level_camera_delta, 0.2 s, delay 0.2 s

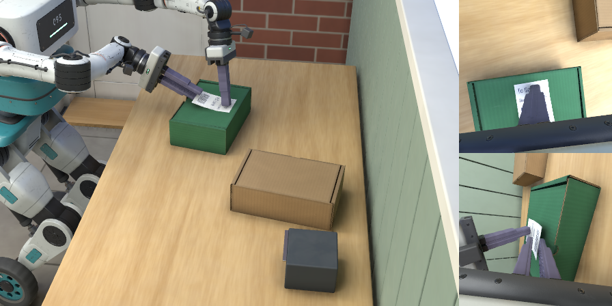R -85 985 1735, 87 40 -28, -39 91 12, 14. L 2 992 1704, 10 95 -29, -28 -26 -92, 0. Base. Camera 1869, 1 57 82, 100 -1 0

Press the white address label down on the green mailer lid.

R483499505500500500500 L499509496499500501501 B500500500
